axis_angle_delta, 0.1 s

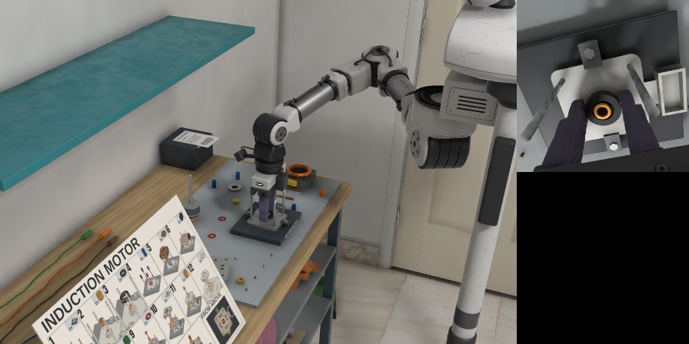R 621 10 868, 1 1 -100, -1 -100 -1, 32. Base. Camera 102 1380 1733, 33 -83 -46, -92 -38 2

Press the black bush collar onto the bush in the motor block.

position: 0.0 0.0 -0.3; rotation: 0.16 0.94 -0.30 0.3; gripper: 2.0
base: 0.0 0.0 0.0
